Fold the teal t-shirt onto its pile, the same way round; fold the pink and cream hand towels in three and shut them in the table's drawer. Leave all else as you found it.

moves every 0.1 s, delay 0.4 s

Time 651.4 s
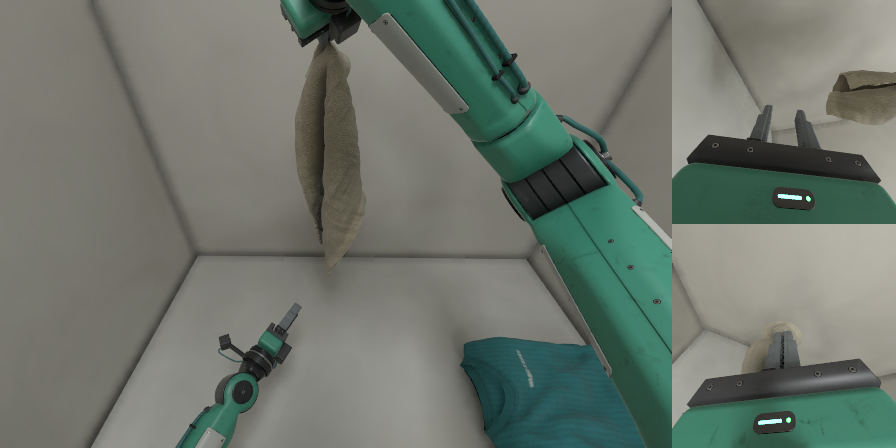C538 R496510385492545589584456531003e570546333 L475654364546498589530406482034e414657229 E500538

hold
hold
R500496498500501500500 L504497500504498505500
R498494498501503500500 L506496500509496509500
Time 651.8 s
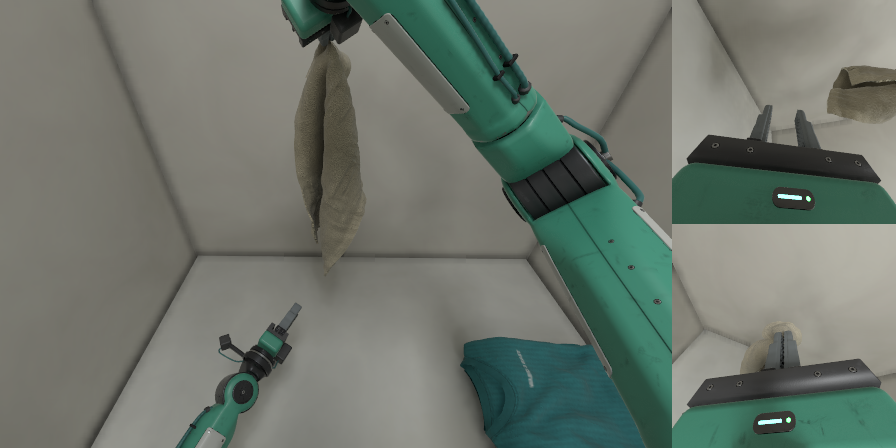C538 R496510385491545589584456531003e571546333 L475654364546498589530406482034e414657229 E500538

R498493498501503500500 L507497499511496511500
R498494499501503500500 L507497500511496511500
R499495499501503500500 L507496500510495511500
R500495499501503500500 L508496500510495511500
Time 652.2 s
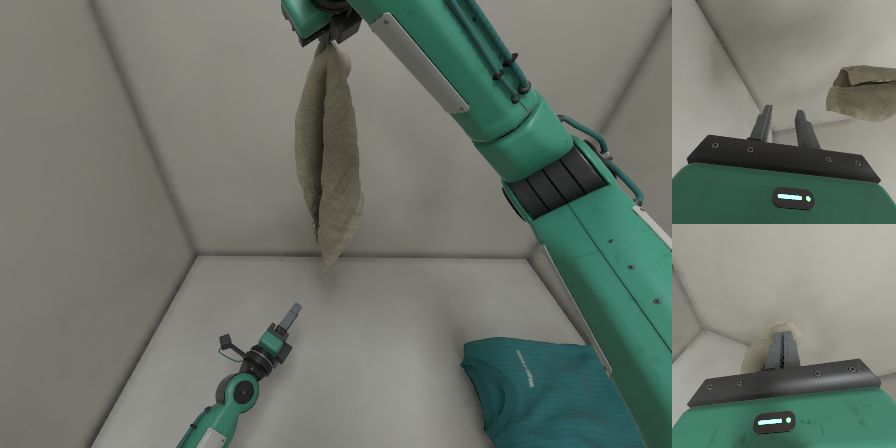C538 R496509385492545589584456530003e570545332 L475653364545497589533408480034e415657229 E500538

R501495498500503500500 L508497499510496511500
R500496498500503500500 L507496499511496511500
R499498498501503500500 L506496500511496511500
R500498499501503500500 L506496500510496511500
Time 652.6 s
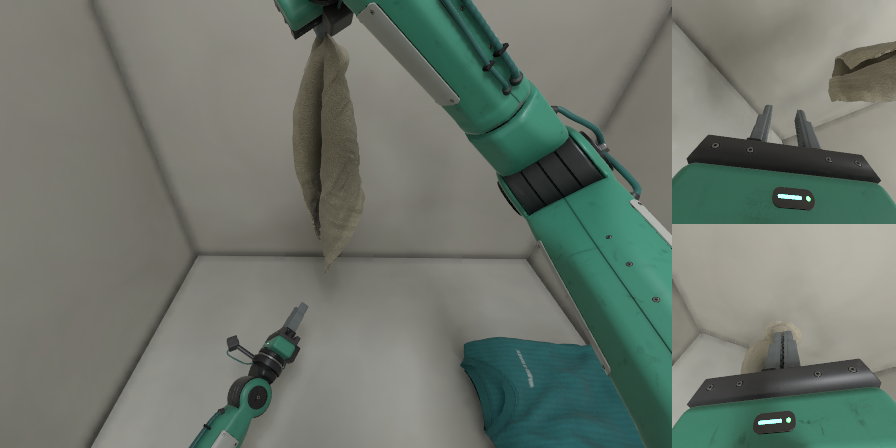C538 R495507385496544589585455526003e568543332 L478652365541490591547417470034e415657231 E500538

L506496500510495511500
R502499498 L506496499511495511500
L505496499511493510500e506501508
L504495500512491509500e512502506
